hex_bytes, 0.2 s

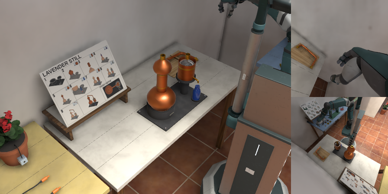R 452 826 1664, 5 97 22, -57 -16 81, 43, tips 15 18 124, 21 76 125, 4 76 125. Base. Camera 1264, 0 66 75, 100 0 0

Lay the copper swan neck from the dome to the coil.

8008008008008008008CC8008008008008008008008008008CA8007FF
